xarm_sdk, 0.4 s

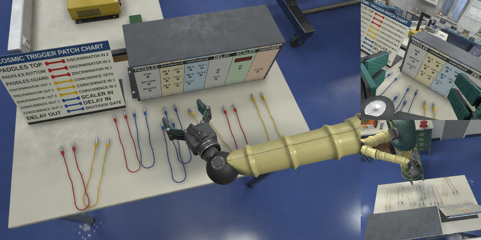R 849 -329 286, 93 -23 -29, -22 -97 8, 112. Camera 594 -68 989, 31 -31 -90, -67 -74 2
arm.set_servo_cartesian([848.8, -329.1, 285.6, 164.4, -72.4, 2.1])
arm.set_gripper_position(849)

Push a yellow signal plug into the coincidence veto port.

arm.set_servo_cartesian([820.5, -384.7, 255.6, 177.6, -70.9, -23.2])
